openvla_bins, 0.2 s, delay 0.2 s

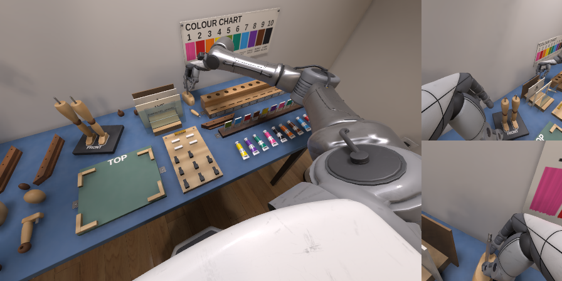R -109 -253 738, -38 76 53, -59 -64 49, 7, tips 16 34 134, 17 67 135, 7 47 80, -11 43 71. L -538 -95 295, 49 48 73, 12 79 -60, 26, tips 14 -21 134, 16 -81 136, 7 -47 80, -11 -44 71. Base. Head -27 52. Camera 507, 0 -61 -79

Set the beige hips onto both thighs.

128 128 128 128 128 128 18 128 128 128 128 128 128 128 128 128 128 128 128 128 128 128 128 128 128 65 128 128 128 128 128 128 128 128 128 128 128 128 128 128 128 128 128
